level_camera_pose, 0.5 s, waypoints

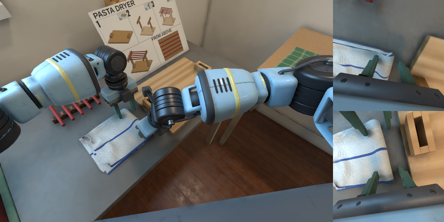R -63 483 284, -33 91 24, 71 8 70, 52. L -153 484 366, 4 99 -14, 71 7 70, 52. Base. Head -8 53. Camera 507, 0 80 60, 100 0 0
R484621321467591524571508570052 L462621341504599486571507570052 B500500500 E500500

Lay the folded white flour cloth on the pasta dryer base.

R484622321467591524571508570052 L462622341
